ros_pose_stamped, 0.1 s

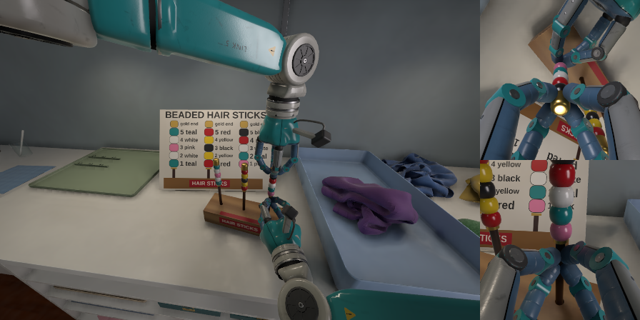R 467 -78 99, 100 8 1, 6 -71 -70, 4, tips 0 -8 121, 9 0 123, 0 9 122, -9 0 122. L 475 -78 196, 0 0 -100, -99 14 0, 11, tips 0 13 122, 12 0 122, 0 -11 122, -12 0 122. Base. Head 0 30. Camera 167 0 401, 87 0 -50, 0 -100 0
right_pose: {position: {x: 0.4666, y: -0.0780, z: 0.0987}, orientation: {x: -0.662, y: 0.243, z: -0.645, w: 0.294}}
right_gripper: {position: 0.0039}
right_thumb: {thumb_x: 0.0000, thumb_y: -0.0081, thumb_z: 0.1210}
right_index: {index_x: 0.0090, index_y: 0.0000, index_z: 0.1225}
right_middle: {middle_x: 0.0000, middle_y: 0.0092, middle_z: 0.1222}
right_ring: {ring_x: -0.0090, ring_y: 0.0000, ring_z: 0.1224}
left_pose: {position: {x: 0.4753, y: -0.0782, z: 0.1959}, orientation: {x: -0.655, y: 0.755, z: 0.000, w: 0.003}}
left_gripper: {position: 0.0109}
left_thumb: {thumb_x: 0.0000, thumb_y: 0.0129, thumb_z: 0.1221}
left_index: {index_x: 0.0122, index_y: 0.0000, index_z: 0.1220}
left_middle: {middle_x: 0.0000, middle_y: -0.0114, middle_z: 0.1219}
left_ring: {ring_x: -0.0116, ring_y: 0.0000, ring_z: 0.1223}
base: {forward: 0.0000, left: 0.0000, turn_left: 0.000}
head: {pan: 0.000, tilt: 0.524}

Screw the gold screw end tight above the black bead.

right_pose: {position: {x: 0.4669, y: -0.0777, z: 0.0985}, orientation: {x: -0.663, y: 0.242, z: -0.645, w: 0.293}}
right_gripper: {position: 0.0000}
right_thumb: {thumb_x: 0.0000, thumb_y: 0.0089, thumb_z: 0.1090}
right_index: {index_x: -0.0210, index_y: 0.0010, index_z: 0.0975}
right_middle: {middle_x: 0.0000, middle_y: -0.0206, middle_z: 0.0972}
right_ring: {ring_x: 0.0220, ring_y: 0.0010, ring_z: 0.0964}
left_pose: {position: {x: 0.4751, y: -0.0782, z: 0.1965}, orientation: {x: -0.465, y: 0.885, z: 0.000, w: 0.002}}
left_gripper: {position: 0.0000}
left_thumb: {thumb_x: 0.0000, thumb_y: 0.0088, thumb_z: 0.1197}
left_index: {index_x: 0.0042, index_y: 0.0010, index_z: 0.1180}
left_middle: {middle_x: 0.0000, middle_y: -0.0040, middle_z: 0.1178}
left_ring: {ring_x: -0.0007, ring_y: 0.0010, ring_z: 0.1163}
base: {forward: 0.0001, left: 0.0000, turn_left: 0.000}
